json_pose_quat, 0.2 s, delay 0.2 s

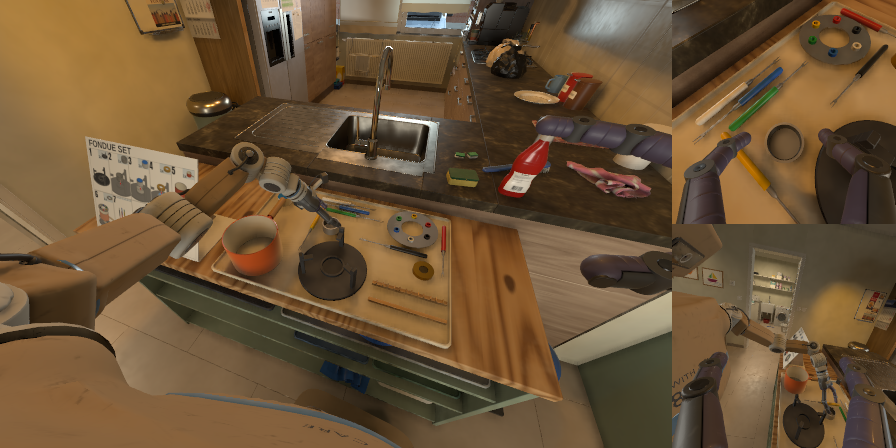R 289 -77 487, -6 100 -7, 99 7 13, 126, tips 0 -74 146, 0 74 147. L 589 254 77, 45 -40 -80, -66 -75 1, 78, tips 0 48 147, 0 -46 147. Base. Head 22 45. Camera 95 31 585, 65 27 -71, 38 -93 0
{"right": {"position": [0.289, -0.077, 0.487], "rotation": [0.464, -0.465, -0.565, -0.499], "gripper": 0.126, "thumb": [0.000, -0.074, 0.146], "index": [0.000, 0.074, 0.147]}, "left": {"position": [0.589, 0.254, 0.077], "rotation": [0.114, 0.888, -0.331, 0.297], "gripper": 0.078, "thumb": [0.000, 0.048, 0.147], "index": [0.000, -0.046, 0.147]}, "base": [0.000, 0.000, 0.000], "head": [0.388, 0.791]}

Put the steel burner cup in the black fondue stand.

{"right": {"rotation": [0.464, -0.464, -0.566, -0.500]}, "left": {"position": [0.588, 0.255, 0.068], "rotation": [0.115, 0.887, -0.335, 0.296], "thumb": [0.000, 0.049, 0.146], "index": [0.000, -0.047, 0.147]}, "base": [0.000, 0.000, 0.001], "head": [0.389, 0.788]}
